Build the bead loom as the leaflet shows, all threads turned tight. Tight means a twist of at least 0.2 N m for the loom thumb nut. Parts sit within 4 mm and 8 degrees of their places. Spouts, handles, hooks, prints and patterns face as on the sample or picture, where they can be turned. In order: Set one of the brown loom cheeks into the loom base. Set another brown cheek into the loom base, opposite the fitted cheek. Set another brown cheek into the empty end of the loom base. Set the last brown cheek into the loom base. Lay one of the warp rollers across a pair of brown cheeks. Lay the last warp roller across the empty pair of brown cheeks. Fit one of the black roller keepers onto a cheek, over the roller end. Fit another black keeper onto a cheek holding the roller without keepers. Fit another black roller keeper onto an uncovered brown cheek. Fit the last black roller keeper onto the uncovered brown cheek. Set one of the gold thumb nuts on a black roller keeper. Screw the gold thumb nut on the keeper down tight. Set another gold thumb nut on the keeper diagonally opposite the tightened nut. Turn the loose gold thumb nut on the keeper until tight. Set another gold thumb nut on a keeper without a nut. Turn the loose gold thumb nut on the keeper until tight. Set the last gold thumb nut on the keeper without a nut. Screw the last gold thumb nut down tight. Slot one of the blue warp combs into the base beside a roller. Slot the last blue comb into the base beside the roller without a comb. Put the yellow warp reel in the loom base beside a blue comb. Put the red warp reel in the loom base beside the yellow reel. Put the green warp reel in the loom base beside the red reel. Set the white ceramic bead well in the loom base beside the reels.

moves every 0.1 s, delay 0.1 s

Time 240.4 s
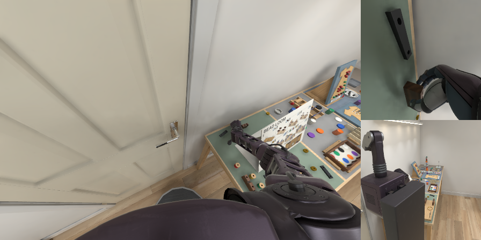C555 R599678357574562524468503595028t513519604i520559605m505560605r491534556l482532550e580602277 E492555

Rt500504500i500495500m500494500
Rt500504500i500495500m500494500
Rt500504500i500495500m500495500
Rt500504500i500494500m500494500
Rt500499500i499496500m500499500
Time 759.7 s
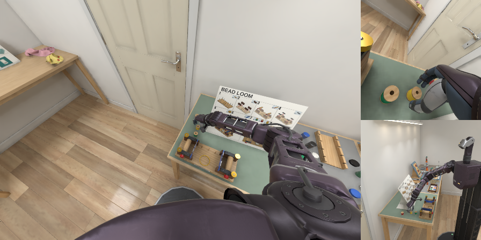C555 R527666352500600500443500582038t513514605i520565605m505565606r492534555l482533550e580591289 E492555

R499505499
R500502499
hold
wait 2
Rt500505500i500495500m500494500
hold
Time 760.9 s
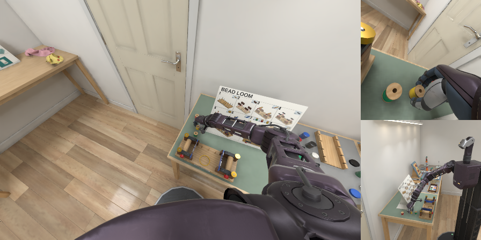C555 R527667352500600500443500582021t513521605i520556605m505555606r492534555l482533550e579591289 E492555

Rt500500499i500495500m500499499
Rt500505499i499498500m500497499
Rt500511498i499498499m500495498r500500499l500500498
Rt501514497i499497499m500494498r500500497l501500498
Rt501511497
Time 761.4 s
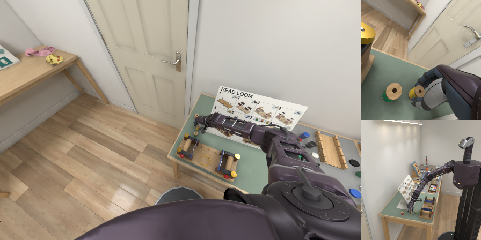C555 R527667352500600500443500582019t513522605i520554606m505554606r492534555l482533550e579591289 E492555

Ri499496499l501501498
Rr500500498l501500498
Rr500500498
Rr500500498l500500498
Ri500495498r500500498l500500498
R499499499t500511497r500500498
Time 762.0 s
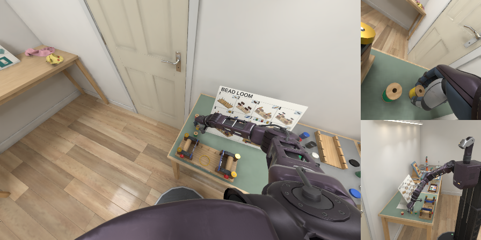C555 R527667352500600500443500582018t513522604i520554606m505554606r492534551l482533546e579591289 E492555

R499495499m500493497r500500498l500500498
R499490500
R499482500
R499474499r500501499l500501499
R500468499t500512497
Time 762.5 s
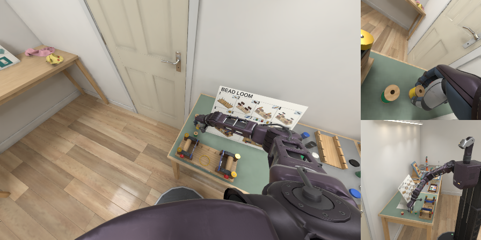C555 R527662352500600500443500582018t513522604i520553605m505553606r492534549l482533544e582589289 E492555

R501466496500501500500e515482500
R504470489500503500500r500501499l500501499
R508477479500507500500t501513497i499495499
R514486465500511500500
R520493455500515500500r499501499
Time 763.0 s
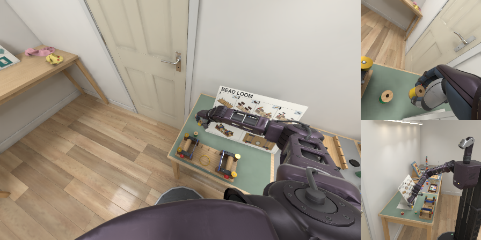C555 R530648346500600500448500586018t513522604i520553605m505553606r492535547l482535543e592583283 E492555

R523497448500517500500
R523499446500518500500
R523500446499518500500
R522501448499518500500
R520504454500515500500
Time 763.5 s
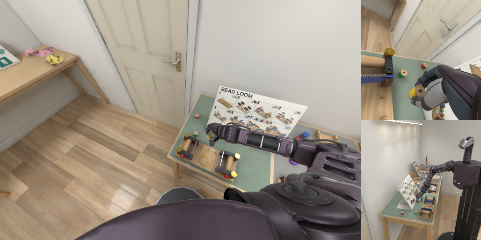C555 R541647321500600500475500597018t513523605i520553605m505554606r491536547l482535542e604579266 E492555

R515507464500512500500
R509508477499508500500
R504508489
R501505496
hold
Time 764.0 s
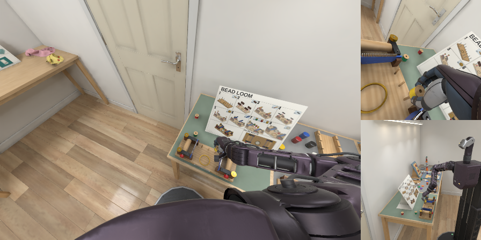C555 R547650308500600500491500600018t513523605i520553605m505554606r491536547l482535542e606577260 E492555

hold
hold
R499501500500501499500
R498502500
R498503500500501500500
R499504500
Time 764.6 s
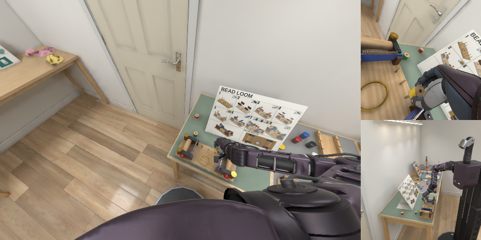C555 R547651308501600500491500600018t513523605i520553605m505554606r491536547l482535542e606578260 E492555

R499504500
R499504500
R499504500
R499504500
R499504500
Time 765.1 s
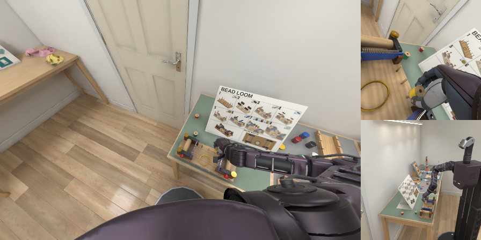C555 R547653308500600500492500600018t513523605i520553605m505554606r491536547l482535542e605580260 E492555

R499505500
R499506500e499500502
R499506500
R499505500
R499505500
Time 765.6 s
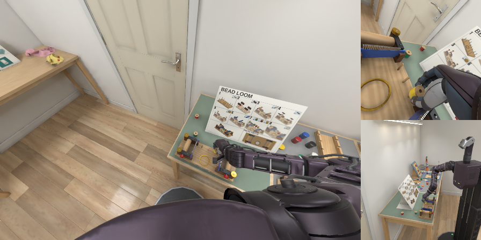C555 R547656308500600500492500600018t513523605i520553605m505554606r491536547l482535542e605581261 E492555

R499505500
R499505500
R499505500
R499505500
R499506500
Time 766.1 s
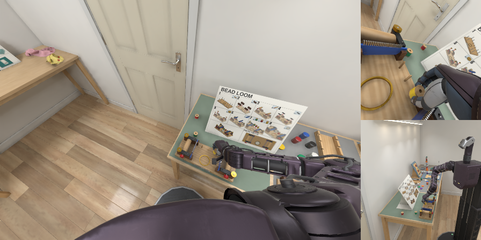C555 R547659308500600500492500600018t513523605i520553605m505554606r491536547l482535542e604583261 E492555

R499506500
R499504500
R499503500
R499503500
hold
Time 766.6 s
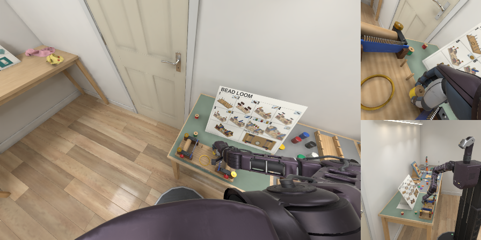C555 R547662308500600500492500600018t513523605i520553605m505554606r491536547l482535542e603584260 E492555

R499501499
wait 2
Rt500506499i499497499m500496499
R500500500t500499500i500499500m500499500
R500499500t500498500i500502500m500502500
R499498500t500496500i500504500m500504500
R499494500t500491500i500512500m500512500r500500501l500500501
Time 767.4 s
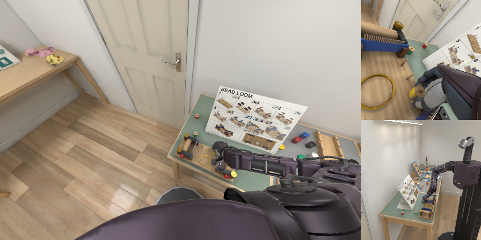C555 R547662308500600500492500600022t513520605i520555605m505555606r491536547l482535542e603584260 E492555

R499490500t500493500i500510500m500510500r500498505l500499502
R498483502t500496500i500506500r500499504l501498505
R496478507m500501500r501498504l501499503
R491479518r500499504
R486484530r500500504l500500501
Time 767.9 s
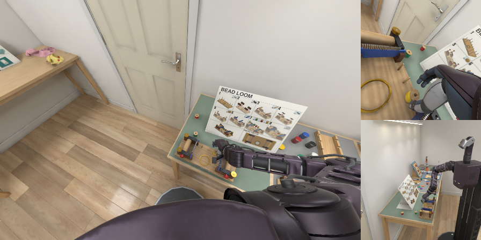C555 R547654310500600500492500600039t513513605i520565605m505565606r492534552l482533546e604581262 E492555

R479491543
R475496551r500500502l500500501
R474499555r500500501l500500501e472519534
R474499555501500500500l500500501e470515535
R474499555l500500501e467513535
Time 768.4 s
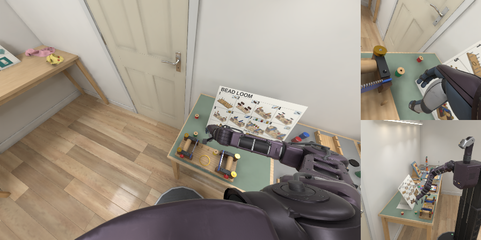C555 R536651332500600499492501600038t513513605i520565605m505565606r492534555l482533548e592589277 E492555

R474499555l500500501e464510534
R476499555l501500501
R480500554
R489501552l501500501
R498504548
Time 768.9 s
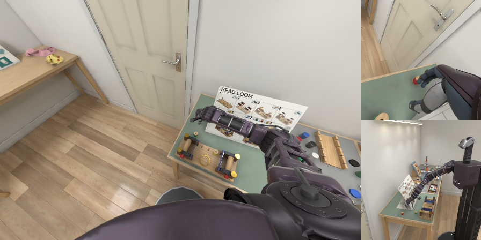C555 R525651360500600499492501600038t513513605i520565605m505565606r492534556l482533549e574592293 E492555

R505509538
R508514526
R507515513
R503513505
R500508500
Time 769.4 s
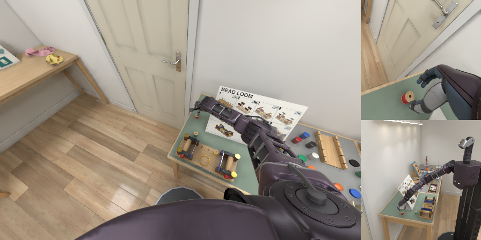C555 R527657375500600500492500600038t513514605i520565605m505565606r492534556l482533550e564593298 E492555

hold
hold
R500499499
hold
hold
R499502499
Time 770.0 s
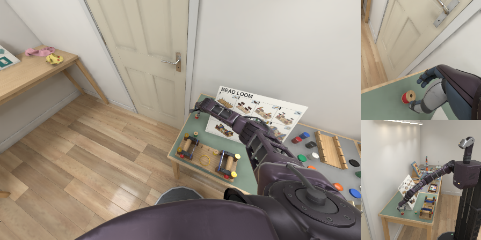C555 R527658375500600500492500600038t513513605i520565605m505565606r492534556l482533550e564593298 E492555

R500506499
R499512498
R500517498
R499518498
R499515499
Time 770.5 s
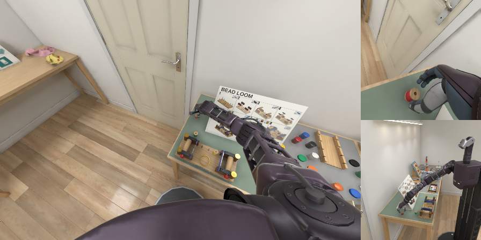C555 R527665375500600500492500600038t513513605i520565605m505565606r492534556l482533550e561595297 E492555

R499509499
R499505499
hold
hold
hold
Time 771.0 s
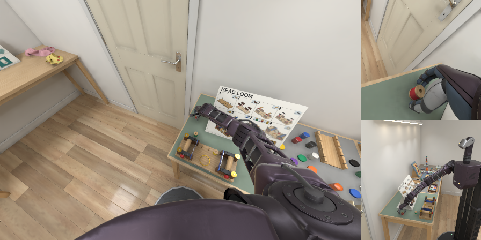C555 R527668375500600500492500600038t513513605i520565605m505565606r492534556l482533550e559596297 E492555

hold
hold
R499498499
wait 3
Rt500506500i500494500m500494500
hold
Rt500506500i500494500m500494500
Rt500505500i500494500m500494500
